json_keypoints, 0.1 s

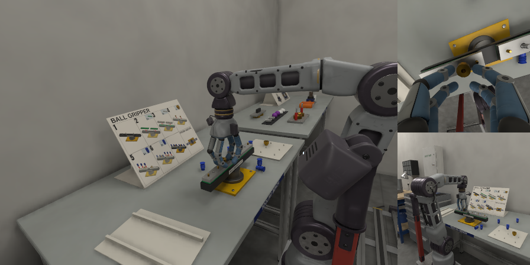R 583 41 115, 0 1 -100, -32 -95 -1, 32, tips 18 -24 147, 18 24 147, -18 19 146, -18 -19 146. Base. Camera 254 590 424, 59 -75 -30, -80 -60 -8
{"arm": {"points": [582.6, 40.5, 234.8, 590.9, 65.8, 115.0, 574.5, 17.0, 114.6], "thumb": [18.5, -23.5, 146.7], "index": [18.4, 24.0, 147.1], "middle": [-18.4, 18.9, 145.6], "ring": [-18.4, -19.0, 145.7]}, "base": [0.0, 0.0, 0.000]}

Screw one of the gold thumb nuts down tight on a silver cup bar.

{"arm": {"points": [582.5, 32.0, 234.8, 577.1, 58.0, 115.0, 587.3, 7.7, 114.6], "thumb": [18.5, -24.0, 146.7], "index": [18.4, 23.6, 147.1], "middle": [-18.4, 22.6, 146.6], "ring": [-18.4, -23.0, 146.8]}, "base": [0.0, -0.2, 0.000]}
